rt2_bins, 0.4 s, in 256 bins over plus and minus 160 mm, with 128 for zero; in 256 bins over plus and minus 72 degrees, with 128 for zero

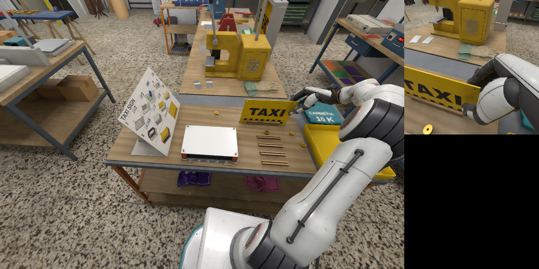R 739 -175 139, -6 50 -86, 99 12 0, 22, tips 22 45 177, 34 88 178, 9 88 178, -14 57 93, -31 55 84. Base. Head 11 51. Camera 17 170 709, 62 13 -78, 20 -98 0

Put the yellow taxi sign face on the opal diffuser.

0 128 128 127 128 128 128 219 128 130 128 128 126 128 128 126 128 128 128 128 128 128 128 128 128 128 128 128
